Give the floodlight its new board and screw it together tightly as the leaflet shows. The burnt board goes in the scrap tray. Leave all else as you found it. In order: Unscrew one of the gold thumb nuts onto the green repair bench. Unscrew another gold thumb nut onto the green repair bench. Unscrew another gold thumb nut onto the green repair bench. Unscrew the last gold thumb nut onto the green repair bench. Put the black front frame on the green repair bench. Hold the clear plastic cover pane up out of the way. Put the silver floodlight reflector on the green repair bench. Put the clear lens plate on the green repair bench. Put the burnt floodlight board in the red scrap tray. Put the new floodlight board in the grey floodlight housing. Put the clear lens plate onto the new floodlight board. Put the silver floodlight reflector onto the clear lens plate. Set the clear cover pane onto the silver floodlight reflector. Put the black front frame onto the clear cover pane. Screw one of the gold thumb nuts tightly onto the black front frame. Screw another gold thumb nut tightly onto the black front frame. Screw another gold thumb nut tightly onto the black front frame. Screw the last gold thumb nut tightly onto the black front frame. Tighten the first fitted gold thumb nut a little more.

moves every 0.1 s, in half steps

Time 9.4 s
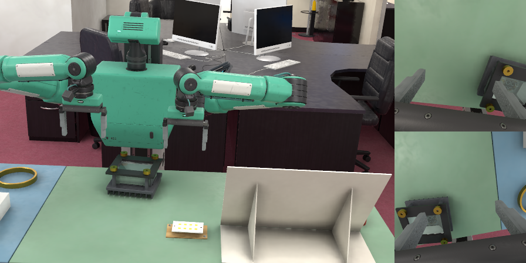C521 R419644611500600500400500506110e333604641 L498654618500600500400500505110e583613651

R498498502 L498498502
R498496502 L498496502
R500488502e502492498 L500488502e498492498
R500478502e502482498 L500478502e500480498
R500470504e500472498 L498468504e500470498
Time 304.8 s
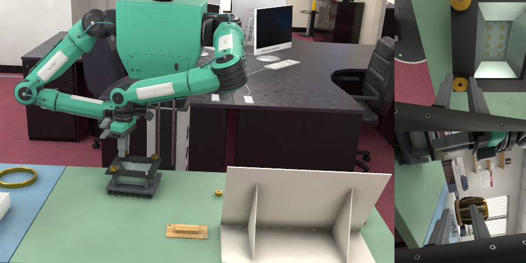C521 R419669683488500401500400500030e336650742 L445678653500600500460500409023e529594632

L504500501500620500500
L504500501500620500500
L504500501500618502500
L504500501500618502500e492474497
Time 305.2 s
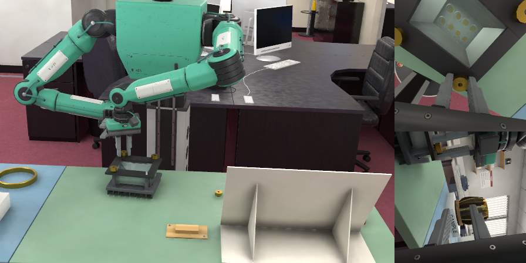C521 R419669683488500401500400500030e336650742 L445678653500600501403500474023e528590632

L504500501500620500500
L504500501498620500500
L504500501498620500500
L504500501500620500500
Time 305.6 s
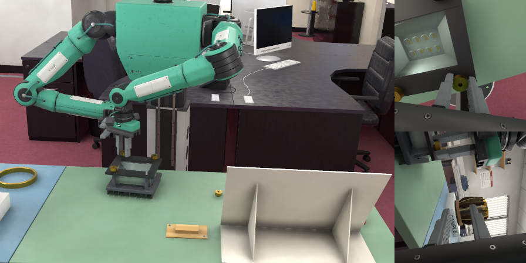C521 R419669683488500401500400500030e336651742 L444678653500600500420500560023e525585631

L506500501500612500500
L506500501500570500500
hold
hold
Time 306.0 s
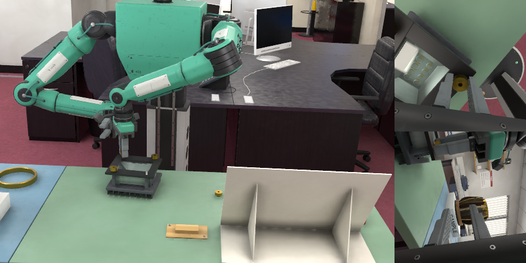C521 R419669683488500401500400500030e336651742 L444678653501600500462500592023e524583631

hold
L504500501500450500510e504502499
L504500501500400500508
L502498502500380500500
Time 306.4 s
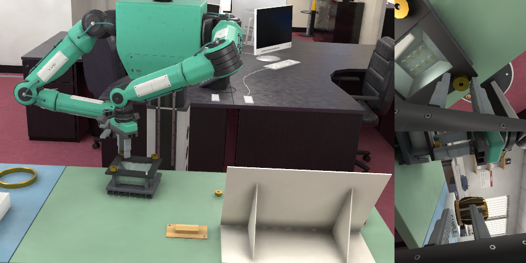C521 R419669683488500401500400500030e336650742 L445678653501600500440500580032e525584631

L500498502500380500500
L500498502500380500500
L500498502500380500500
L502498502500380500500
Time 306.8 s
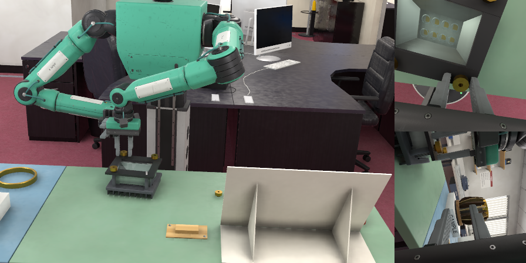C521 R419669683488500401500400500030e336650742 L445678653501600501400501492031e527589632

L502498502500380500500e508516501
L503500504500380500500
L503500504500380500500
L502498502500382500500
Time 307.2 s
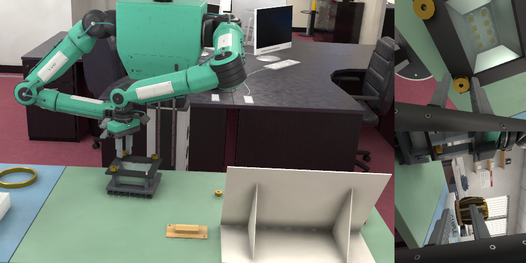C521 R419669683488500401500400500030e336650742 L445678653500600501444501417031e529593632

L502498500500380500500
L502498502500380500500
L502498502500380500500
L500498502500380500500e505524505
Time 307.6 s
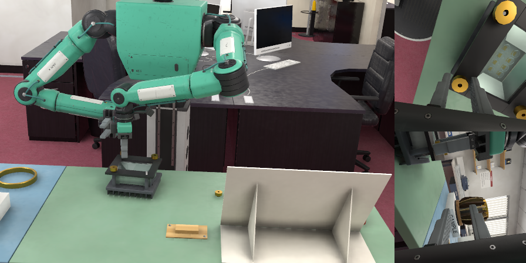C521 R419669683488500401500400500030e336650742 L445678653499600501531501405031e532600633

L502500502500380498500
L500498502500380498500
L502498502500380500500
L502498502498380500500
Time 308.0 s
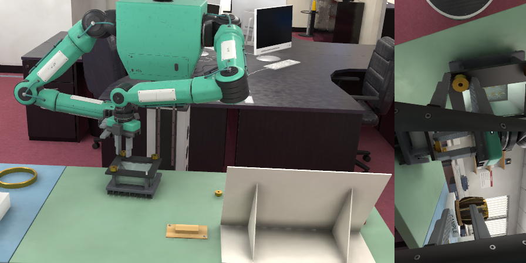C521 R419669683488500401500400500030e336650742 L445678653500600500589500454031e533606635

L503500504500382500500
L502498502500380500500e503532510
L502498502500388500469
L500498502500430500500
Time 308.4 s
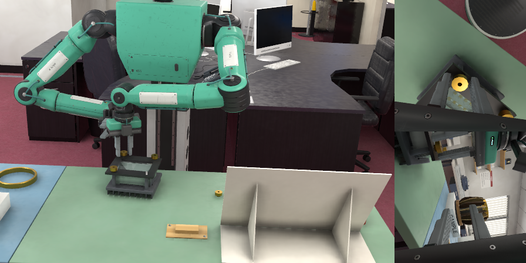C521 R419669683488500401500400500030e336650742 L445678653499600499587501549024e535613637

L502500502500474498500
hold
L502500502500508500500
L502500502500552500500
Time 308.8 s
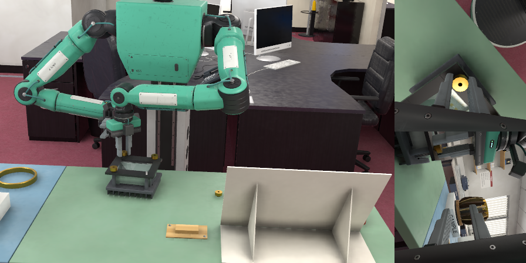C521 R419669683488500401500400500030e336650742 L445678653500600499582500557023e535614637

L502500502500596500500
L502500502500616500500
L502500502500620500500
L502500502500618500500e492460489
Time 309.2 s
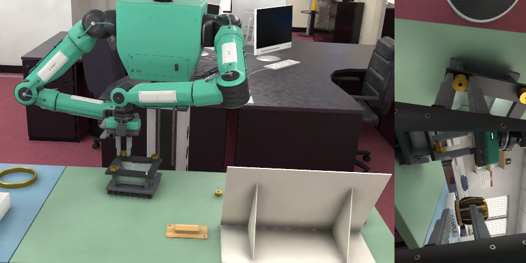C521 R419669683488500401500400500030e336650742 L445678653500600499600500492023e533608635

L502500502500618500500
L502500502500620500500
L502500502500620500500
L504500501500618502500
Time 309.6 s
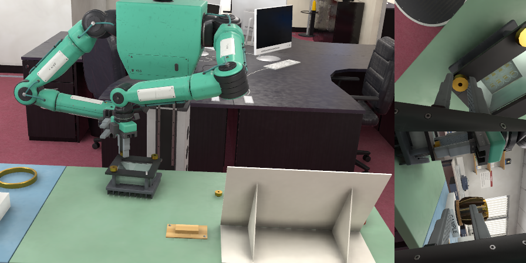C521 R419669683488500401500400500030e336650742 L445678653500600500547500412023e531600633

L504500501500620502500
L504500501500620500500e489470495
L504500501500620500500
L504500501500620500500
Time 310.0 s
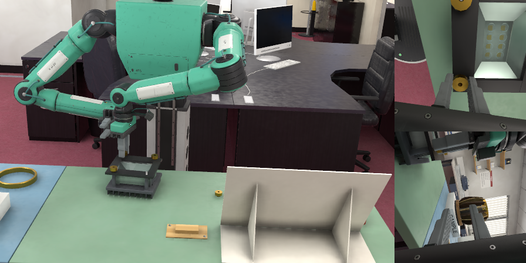C521 R419669683488500401500400500030e336650742 L445678653500600501460500408023e529594632

L504500501500620500500
L504500501500618500500
L504500501500620500500
L504500501500618500500e492474497
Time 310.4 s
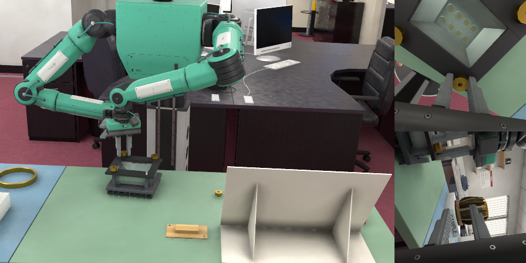C521 R419669683488500401500400500030e336650742 L445678653500600501404501474023e527590632

L504500501500620502500
L504500501500620500500
L504500501500618500500
L504500501500618500500
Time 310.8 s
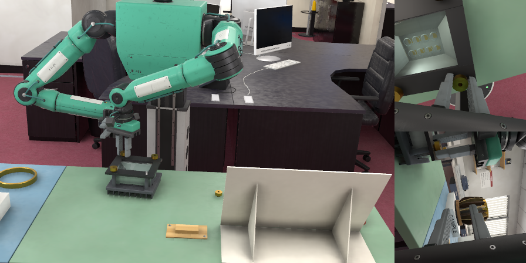C521 R419669683488500401500400500030e336651742 L445678653501600501419500559023e525585631

L504500501500620500500e492478499
Re500496500 L504502501500620502500
L506502501500610502500
L506502501500570500500
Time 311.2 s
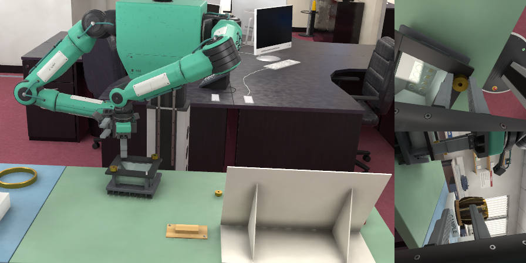C521 R419669683488500401500400500030e336650742 L444678653500600500493500600023e523581631

L506500501500526500500
hold
hold
L506500501500450498510
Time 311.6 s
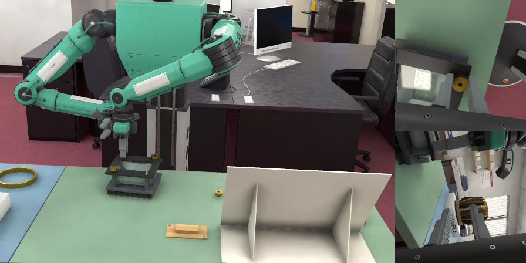C521 R419669683488500401500400500030e336650742 L444678653500600500505500600023e523580631

L506500501500400498508
L502498502500380500500
L500498502500380500500
L500498502500382500500
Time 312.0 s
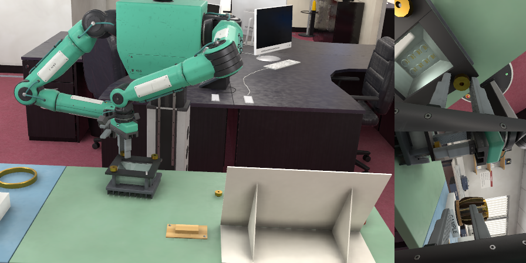C521 R419669683488500401500400500030e336650742 L445678653501600500431500572031e525584631

L500498502500380500500
L502500502500380500500
L502498502500380500500e506516501
L502498502500380500500
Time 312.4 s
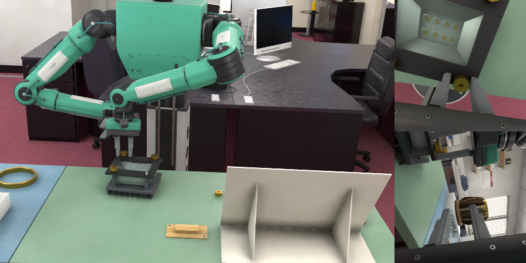C521 R419669683488500401500400500030e336650742 L445678653500600501400500491031e527588632

L500498502500380500500
L500500502500382500500
L502500502500380500500
L502498502498380500500
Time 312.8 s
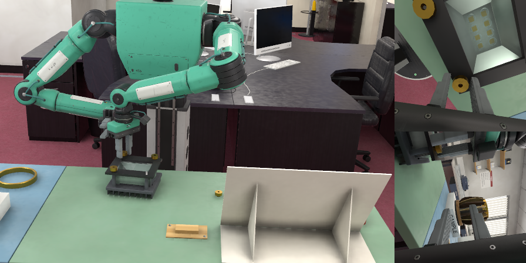C521 R419669683488500401500400500030e336650742 L445678653500600501445501416031e529594632

L502498502500382500500
L502498502500382500500e506520503
L502498502500380498500
L501498504500380500500
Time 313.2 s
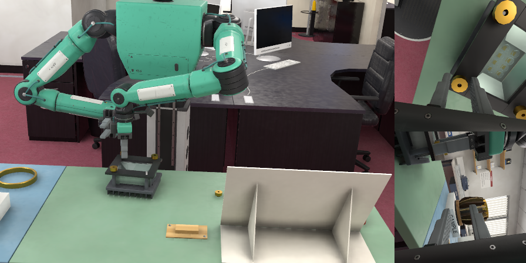C521 R419669683488500401500400500030e336650742 L445678653500600500530500405031e531598633

L500500502500380500500
L502500502500382500500
L502498502500382500500
L502498502500380500500
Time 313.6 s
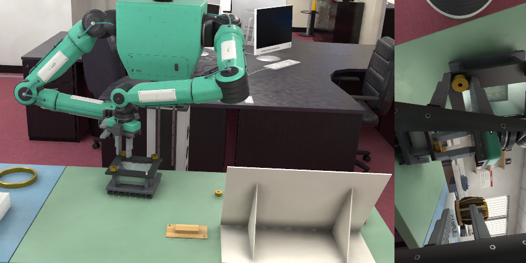C521 R419669683488500401500400500030e336650742 L445678653499600500593501464031e533606635

L502498502500380498500e505528507
L502498502500380498500
L500498502500388500469
L502500502500430500500
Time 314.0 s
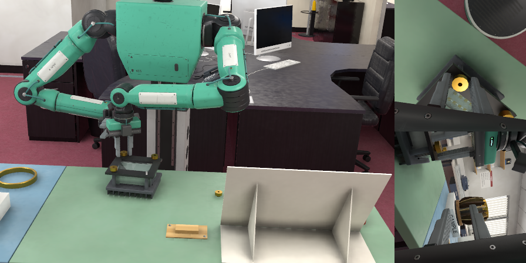C521 R419669683488500401500400500030e336650742 L445678653500600500587500549028e534613637

L502498502500474500500
hold
L502498502500510500500
L502500502500552500500
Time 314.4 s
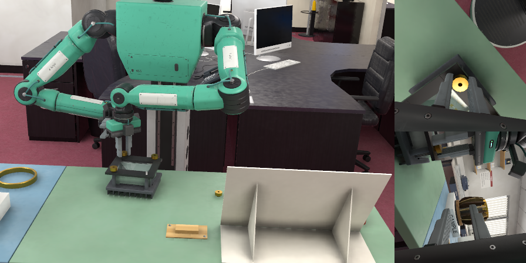C521 R419669683488500401500400500030e336650742 L445678653500600500581500558024e535614637

L502500502500594500500
L502500502500616500500e492460487
L502500502498620500500
L502500502498620502500
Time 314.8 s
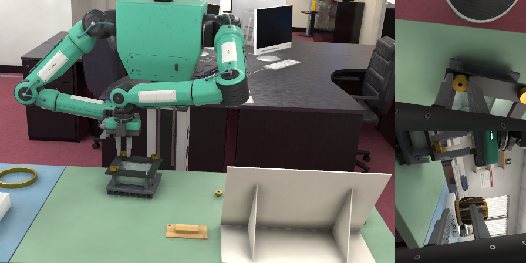C521 R419669683488500401500400500030e336650742 L445678653500600500598500481024e533607635

L502500502500618502500
L502500502500620500500
L502500502500620500500
L504500501500618502500e491470495
